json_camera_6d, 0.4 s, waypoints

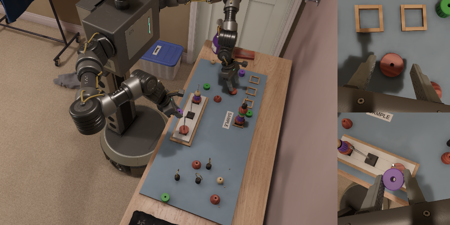R 44 -1 1268, 51 40 76, 25 78 -57, 32. L 356 -149 1552, 34 74 59, -59 65 -47, 58. Camera 1236, 0 -59 -81
{"right": {"position": [0.044, -0.001, 1.268], "rotation": [0.826, -0.477, -0.299, 0.245, 0.783, -0.572], "gripper": 0.032}, "left": {"position": [0.356, -0.149, 1.552], "rotation": [0.730, 0.184, -0.658, -0.592, 0.652, -0.474], "gripper": 0.058}}

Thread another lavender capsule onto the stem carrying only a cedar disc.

{"right": {"position": [0.069, -0.003, 1.276], "rotation": [0.827, -0.477, -0.299, 0.245, 0.783, -0.572], "gripper": 0.027}, "left": {"position": [0.357, -0.148, 1.553], "rotation": [0.730, 0.184, -0.658, -0.592, 0.652, -0.474], "gripper": 0.058}}
